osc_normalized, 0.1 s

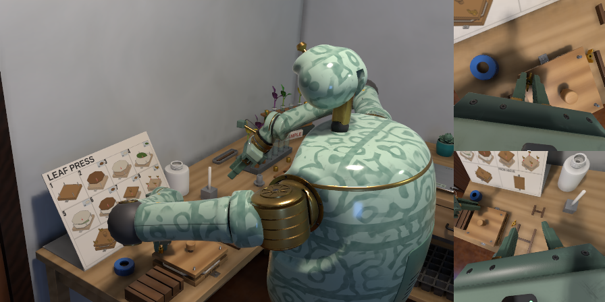R 473 -249 1030, 54 29 -79, 47 -88 0, 50. L 520 46 885, 31 -23 -92, -60 -80 0, 14. Base. Camera -305 965 1759, 50 -76 -42, -82 -57 4

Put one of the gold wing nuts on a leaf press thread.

[0.000, 0.000, 0.000, 0.000, 0.000, 0.000, 0.09, 0.000, 0.000, 0.000, 0.000, 0.000, 0.000, 1.00, 0.000, 0.000, 0.000]
